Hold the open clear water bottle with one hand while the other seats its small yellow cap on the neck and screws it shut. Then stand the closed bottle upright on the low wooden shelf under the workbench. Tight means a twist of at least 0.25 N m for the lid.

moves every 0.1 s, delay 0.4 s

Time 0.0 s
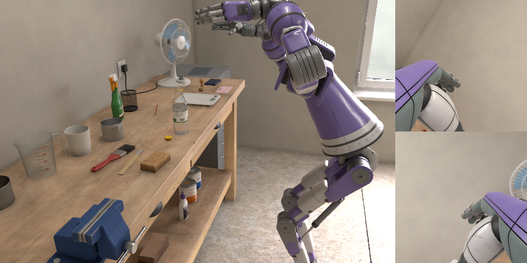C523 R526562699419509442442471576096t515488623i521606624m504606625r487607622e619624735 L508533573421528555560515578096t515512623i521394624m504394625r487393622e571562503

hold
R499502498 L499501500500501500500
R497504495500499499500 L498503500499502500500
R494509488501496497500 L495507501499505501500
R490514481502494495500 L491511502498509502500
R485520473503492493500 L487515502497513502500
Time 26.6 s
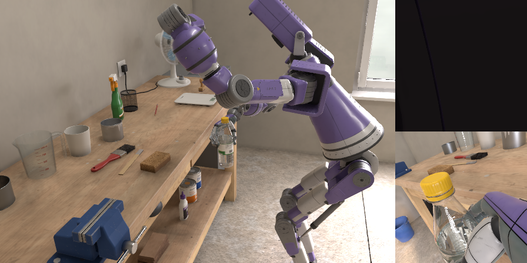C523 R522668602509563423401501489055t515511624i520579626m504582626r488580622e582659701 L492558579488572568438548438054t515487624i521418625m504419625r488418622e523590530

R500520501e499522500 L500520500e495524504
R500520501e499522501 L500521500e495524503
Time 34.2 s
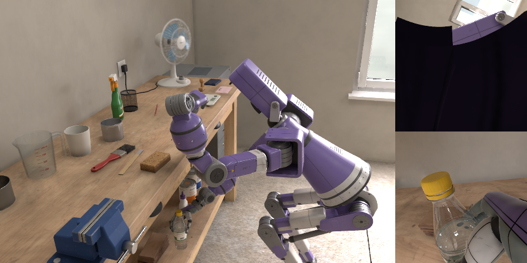C523 R466794623480566428403498526054t516511624i521579626m504582625r487579621e558729681 L493621579487572568438548438054t515487624i521418625m504419625r488418622e504664541

Rt500499500i500502500m500502500r500502500
Rt500498500i500502500m500503500r500503500
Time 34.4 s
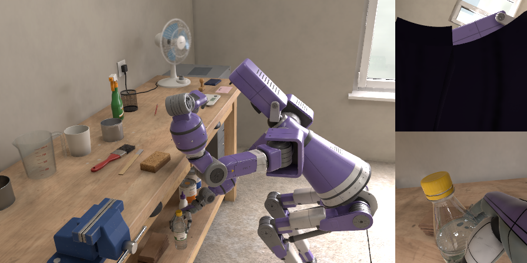C523 R466794624480566428403498526056t516510624i521580626m504583625r487580622e558729681 L493621579487572568438548438054t515487624i521418625m504419625r488418622e504664541

Rt500493500i500507500m500507500r500507500
Ri500508500m500508500r500509500
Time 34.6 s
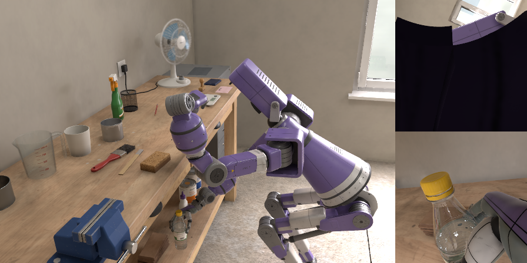C523 R466794624480566428403498526059t516509624i521581626m504584625r487581622e558729681 L493621579487572568438548438054t515487624i521418625m504419625r488418622e504664541

Rt499496500m500504500
Rt499500500
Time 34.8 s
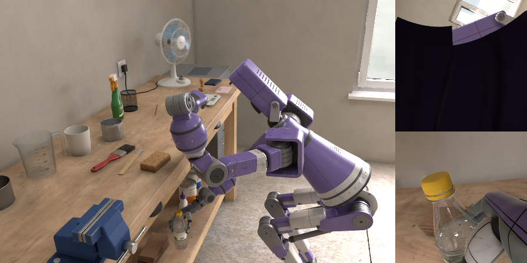C523 R466794623480566428403498526061t516508624i521582626m504585625r487582622e558729681 L493621579487572568438548438054t515487624i521418625m504419625r488418622e504664541

R500499501t499496500i500506500m501504500r500506500
R501497504t500491500i500510500m501509500r500510500
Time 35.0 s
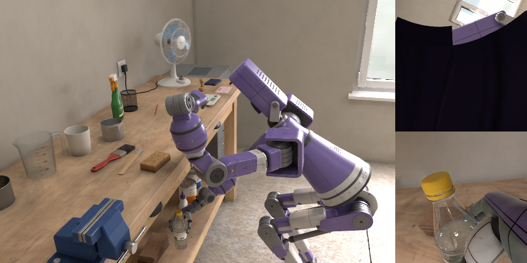C523 R466794623480566428403498526071t516503624i521588626m503590625r487588622e558729681 L493621579487572568438548438054t515487624i521418625m504419625r488418622e504664541

R502493508m500508500
R504488514
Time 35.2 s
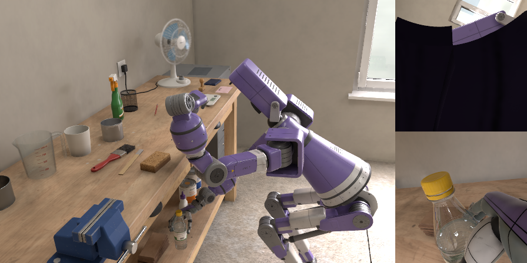C523 R466794623480566428403498526074t515502624i521590626m503591625r487591622e558729681 L493621579487572568438548438054t515487624i521418625m504419625r488418622e504664541

R507483518
R512479521
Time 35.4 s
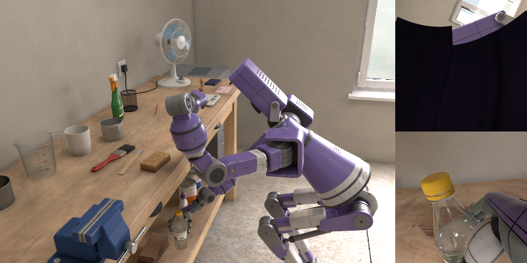C523 R466794624480566428403498526079t515500624i521594626m504594625r487594622e558729681 L493621579487572568438548438054t515487624i521418625m504419625r488418622e504664541

R519475523
R527473523
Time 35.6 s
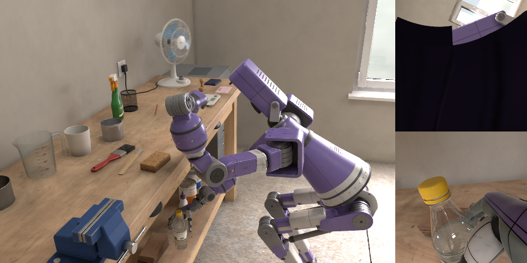C523 R466792626480567428403498526091t515494624i521600626m504600625r487600622e559729683 L493621579487572568438548438054t515487624i521418625m504419625r488418622e504664541

R533474521
R534476517
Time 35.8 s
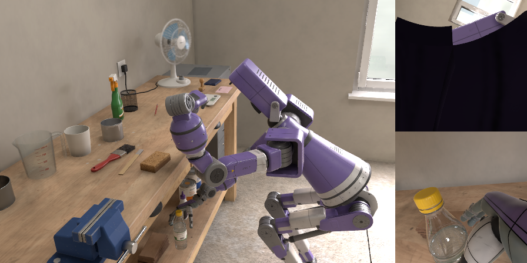C523 R468788630480567428403498526092t515493624i521600626m504600625r487601622e562730688 L493621579488572568438548438054t515487624i521418625m504419625r488418622e504664541

R529481513
R520487509
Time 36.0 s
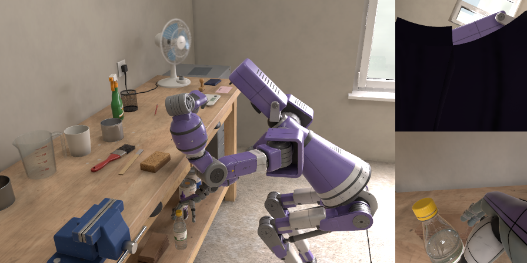C523 R474781636479567428403498526092t515493624i521600626m504600625r487601622e571731699 L493621579488572568438548438054t515487624i521418625m504419625r488418622e504664541

R511493505
R505497502
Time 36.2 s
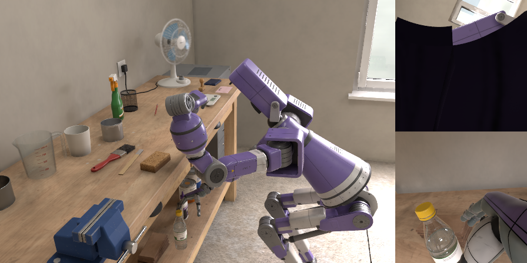C523 R481776639479567429403498526092t515493624i521600626m504600625r487601622e578732704 L493621579488572568438548438054t515487624i521418625m504419625r488418622e504664541

hold
hold
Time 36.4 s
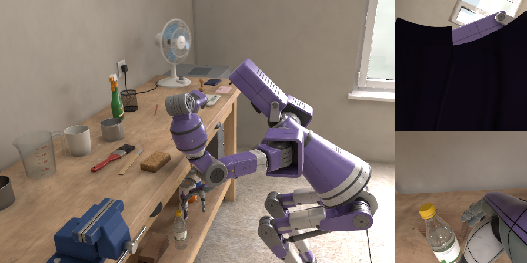C523 R485774641479567428403498526092t515493624i521600626m504600625r487601622e581732706 L493621579488572568438548438054t515487624i521418625m504419625r488418622e504664541

hold
hold
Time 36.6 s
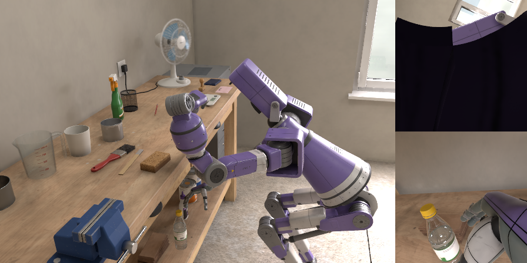C523 R487772642480567428403498526092t515493624i521600626m504600625r487601622e583731709 L493621579488572568438548438054t515487624i521418625m504419625r488418622e504664541

hold
hold
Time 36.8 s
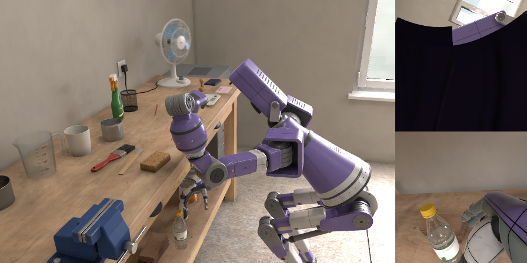C523 R487772642480567428403498526092t515493624i521600626m504600625r487601622e583731709 L493621579487572568438548438054t515487624i521418625m504419625r488418622e504664541

hold
hold
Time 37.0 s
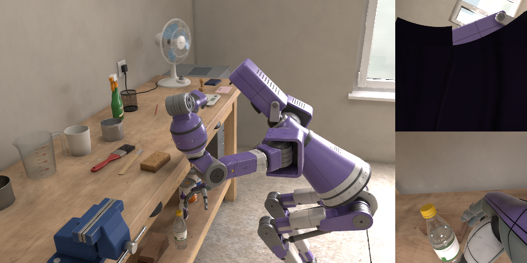C523 R487772642480567428403498525092t515493624i521600626m504600625r487601622e583731709 L493621579487572568438548438054t515487624i521418625m504419625r488418622e504664541

hold
hold
